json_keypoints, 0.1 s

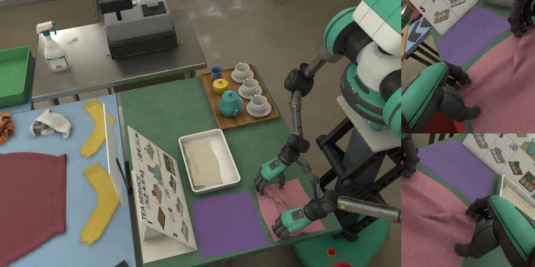R 392 60 16, 1 8 -100, 100 7 2, 64, tips 15 7 124, 21 86 125, 4 86 125, -13 86 122, -27 89 109. L 389 233 16, -1 -6 -100, -99 15 0, 53, tips 15 -15 125, 21 -79 125, 4 -86 125, -12 -79 121, -28 -81 109. Base. Camera 759 861 1282, -10 -67 -73, -97 22 -7
{"right": {"points": [390.7, 50.2, 135.7, 350.3, 56.8, 15.3, 434.1, 63.0, 16.9], "thumb": [14.8, 7.1, 124.1], "index": [21.0, 86.2, 125.2], "middle": [4.2, 86.0, 125.4], "ring": [-12.7, 86.4, 121.9], "little": [-27.4, 89.3, 109.1]}, "left": {"points": [389.8, 240.6, 135.3, 352.7, 238.7, 15.5, 424.4, 227.8, 15.5], "thumb": [15.4, -14.9, 124.8], "index": [20.7, -79.2, 125.4], "middle": [3.8, -85.6, 125.2], "ring": [-12.3, -79.5, 121.4], "little": [-27.6, -80.7, 109.5]}, "base": [0.0, 0.0, 0.000]}

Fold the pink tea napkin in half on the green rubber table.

{"right": {"points": [390.3, 50.2, 131.4, 353.7, 57.2, 11.6, 426.4, 62.7, 11.9], "thumb": [14.8, 13.1, 124.1], "index": [21.0, 80.2, 125.2], "middle": [4.2, 81.0, 125.4], "ring": [-12.7, 81.5, 121.9], "little": [-27.4, 85.3, 109.1]}, "left": {"points": [388.0, 241.6, 131.0, 360.5, 238.1, 11.5, 410.4, 230.5, 10.9], "thumb": [16.4, -32.9, 121.8], "index": [20.7, -68.2, 124.4], "middle": [3.8, -73.6, 124.2], "ring": [-12.3, -74.5, 121.4], "little": [-27.3, -77.0, 109.5]}}
